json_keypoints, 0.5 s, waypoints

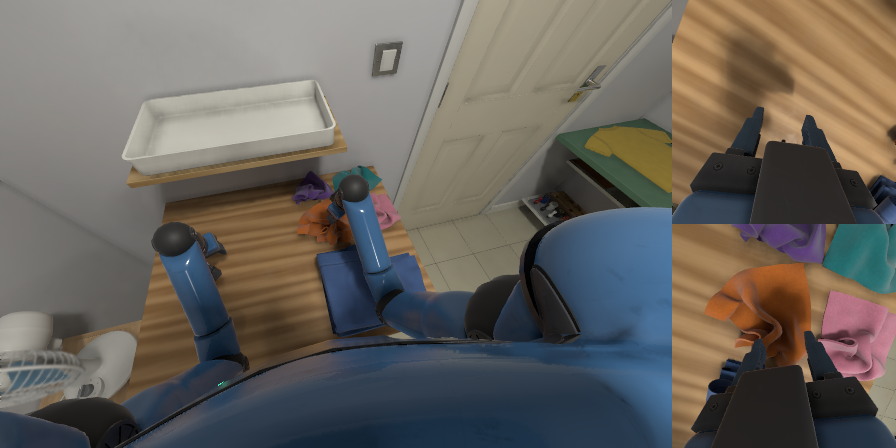R 535 -141 865, 36 7 -93, 45 -88 11, 56. L 482 276 868, 31 10 -94, 31 -95 1, 56. Base. Camera 98 -18 1497, 53 -14 -84, -26 -97 0
{"right": {"points": [492.5, -149.9, 976.9, 518.1, -107.3, 861.2, 552.8, -174.9, 869.2]}, "left": {"points": [444.9, 263.9, 981.2, 494.4, 239.4, 868.1, 470.5, 311.7, 867.6]}, "base": [0.0, 0.0, 0.000]}

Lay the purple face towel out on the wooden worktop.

{"right": {"points": [500.5, -141.2, 965.2, 534.1, -113.3, 848.3, 575.9, -162.8, 868.2]}, "left": {"points": [456.8, 224.6, 979.2, 502.6, 196.7, 866.0, 483.8, 266.3, 864.2]}, "base": [0.2, 0.1, 0.000]}
